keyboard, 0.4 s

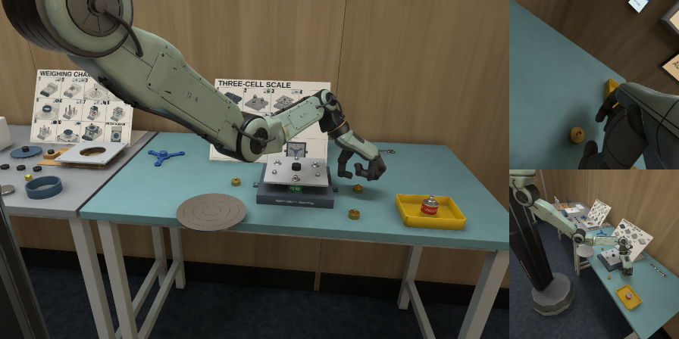R 316 509 978, 3 100 -2, 95 -3 -30, 23, tips 22 27 129, 22 86 130, 8 52 89, -13 49 80. Base. Camera 1405, 0 44 90, 100 0 0

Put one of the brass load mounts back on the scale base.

> d2 f7 x1
